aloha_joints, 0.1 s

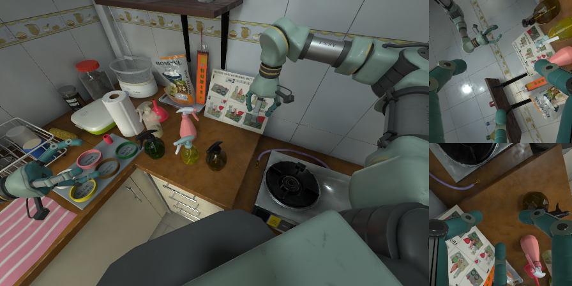R joints 104 61 -97 104 -120 113 114, 473 -353 297, 3 1 -100, 31 95 1, 58, tips 0 -37 146, 32 18 146, -33 18 147. L joints 39 62 -47 93 -40 72 66, 469 207 299, 9 -100 0, 0 0 -100, 103, tips 0 60 146, 51 -30 147, -52 -29 147. Torso joints 500. Base. Head -22 49. Camera 100 -29 673, 61 -25 -75, -38 -92 0
[0.678, 1.076, -0.823, 1.632, -0.700, 1.251, 1.161, 0.72, 0.000, 0.060, 0.146, 0.051, -0.030, 0.147, -0.052, -0.029, 0.147, 1.823, 1.067, -1.691, 1.818, -2.089, 1.969, 1.986, 0.41, 0.000, -0.037, 0.146, 0.032, 0.018, 0.146, -0.033, 0.018, 0.147, 0.500, 0.000, 0.000, 0.000, -0.390, 0.850]

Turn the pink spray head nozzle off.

[0.676, 1.077, -0.822, 1.634, -0.699, 1.250, 1.160, 0.72, 0.000, 0.060, 0.146, 0.051, -0.030, 0.147, -0.052, -0.029, 0.147, 1.793, 1.080, -1.661, 1.814, -2.063, 1.915, 1.987, 0.39, 0.000, -0.034, 0.146, 0.029, 0.017, 0.146, -0.030, 0.017, 0.147, 0.500, 0.000, 0.000, 0.000, -0.390, 0.850]
